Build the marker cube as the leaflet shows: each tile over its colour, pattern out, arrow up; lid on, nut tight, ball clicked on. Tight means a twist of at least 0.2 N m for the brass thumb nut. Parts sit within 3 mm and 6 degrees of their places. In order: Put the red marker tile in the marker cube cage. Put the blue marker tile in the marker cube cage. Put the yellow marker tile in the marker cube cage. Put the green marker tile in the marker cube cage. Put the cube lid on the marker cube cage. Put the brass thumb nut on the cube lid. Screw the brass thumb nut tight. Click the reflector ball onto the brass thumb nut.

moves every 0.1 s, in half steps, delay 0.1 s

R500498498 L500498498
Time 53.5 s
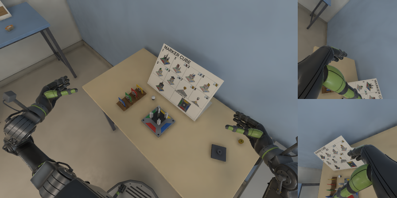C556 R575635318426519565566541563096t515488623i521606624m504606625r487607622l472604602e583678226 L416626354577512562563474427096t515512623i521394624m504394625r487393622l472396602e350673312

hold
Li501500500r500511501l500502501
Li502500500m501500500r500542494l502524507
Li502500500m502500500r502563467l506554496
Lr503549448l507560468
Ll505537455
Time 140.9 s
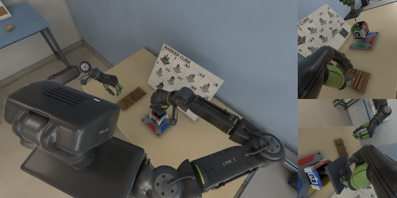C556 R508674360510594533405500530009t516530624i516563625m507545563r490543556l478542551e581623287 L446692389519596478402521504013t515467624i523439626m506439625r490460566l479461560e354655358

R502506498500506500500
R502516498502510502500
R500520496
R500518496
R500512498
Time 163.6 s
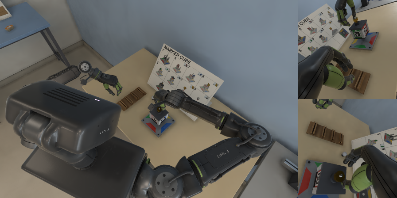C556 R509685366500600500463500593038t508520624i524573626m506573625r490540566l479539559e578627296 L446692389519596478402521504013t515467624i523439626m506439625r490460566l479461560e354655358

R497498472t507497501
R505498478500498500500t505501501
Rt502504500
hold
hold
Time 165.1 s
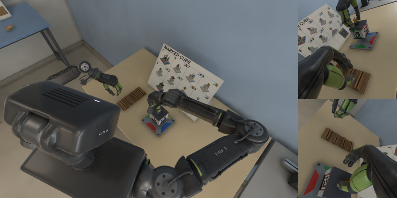C556 R502686365500600499443501582043t518515625i524573626m506573625r490540566l479539559e576626299 L446692389519596478402520504013t515467624i523439626m506439625r490460566l479461560e354655358

R503496522502482500500t496509499
R515498518502482500500t494506499
R522500511500482502500t493502499
R526500501500484502500t493498500
R526500491500484500500t494494501
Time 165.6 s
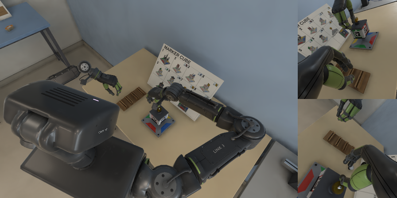C556 R503686370500600500431500572029t516529623i524573626m506573625r490540566l479539559e575625301 L446692389519596478402521504013t515467624i523439626m506439625r490460566l479461560e354655358

R519498483500482500500t497493501
R513498476500482500500t500492501
R505498472502482502500t502493501e508496486
R497498470502482502500t503494501e504498490
R491498472500484500500t505496501
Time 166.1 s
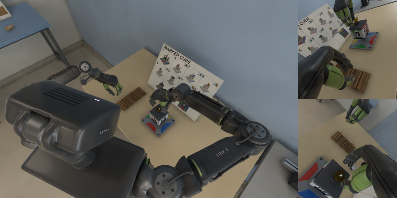C556 R507686365500600501420499560038t509520624i524573626m506573625r490540566l479539559e577626297 L446692389519596478402521504013t515467624i523439626m506439625r490460566l479461560e354655358

R483498475498484500500t507498501
R475498481498484500500t507501500
R474498491500484500500t505503500
R474498501500482500500t503506500
R478498511500482500500t501506500
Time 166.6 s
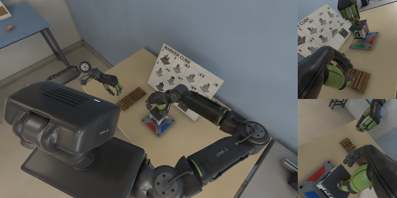C556 R502686361500600500412500547043t518515625i524573626m506573625r490540566l479539559e577626298 L446692389519596478402520504013t515467624i523439626m506439625r490460566l479461560e354655358

R484498514502484500500t499507499
R493498520502484500500t496508499
R503498522500484500500t493507499
R513500522500482500500
R520500515502482502500t490498500
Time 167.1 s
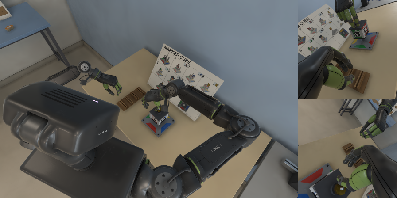C556 R499686365500600500405501533031t521527624i524573626m506573625r490540566l479539559e573628304 L446692389519596478402521504013t515467624i523439626m506439625r490460566l479461560e354655358

R526502505502482502500t491494500
R528500493500482500500t493492501
R525498483500484500500t497491501
R517498477500484500500t502495501e508498488
R513498474500482500500
